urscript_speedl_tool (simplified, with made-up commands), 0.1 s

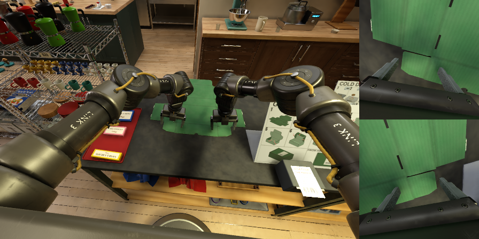R 235 627 470, 14 99 -2, 98 -14 -11, 102. L -43 628 498, -15 99 1, 98 15 -11, 101. Base. Camera 655, 0 77 64, 100 0 0

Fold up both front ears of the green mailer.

right: speedl(in_tool([-0.006, 0.100, -0.017, 0.66, 0.02, -0.06]), a=5)
right: rq_move(112)
left: speedl(in_tool([0.007, -0.089, -0.023, -0.72, 0.00, 0.03]), a=5)
left: rq_move(113)
set_base([0.000, 0.000, 0.00])
